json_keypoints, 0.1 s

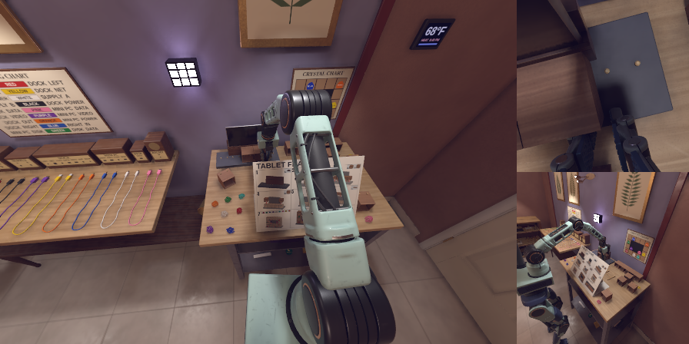R 693 115 48, 20 3 -98, 18 -98 1, 20. Base. Camera -1 137 706, 67 2 -74, 3 -100 0
{"arm": {"points": [669.7, 111.7, 165.8, 689.9, 134.6, 48.0, 696.9, 95.5, 48.3]}, "base": [0.0, 0.0, 0.000]}

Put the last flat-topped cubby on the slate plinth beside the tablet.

{"arm": {"points": [669.3, 111.5, 167.2, 689.3, 136.2, 49.5, 696.9, 93.7, 49.8]}}
